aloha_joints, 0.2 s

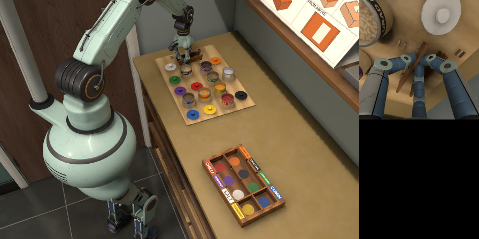R joints -4 56 78 0 41 -52, 594 45 38, 0 0 -100, 55 83 0, 6, tips 0 -14 147, 6 5 147, -10 6 147. Torso joints 322. Base. Camera -448 -759 1090, 51 42 -75, 60 -80 -4
[-0.074, 0.983, 1.367, -0.009, 0.723, -0.905, 0.04, 0.000, -0.014, 0.147, 0.006, 0.005, 0.147, -0.010, 0.006, 0.147, 0.322, 0.000, 0.000, 0.000]

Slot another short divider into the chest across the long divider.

[-0.074, 0.983, 1.367, -0.009, 0.723, -0.905, 0.00, 0.000, 0.005, 0.137, -0.011, -0.007, 0.133, 0.011, -0.007, 0.132, 0.322, 0.000, 0.000, 0.000]
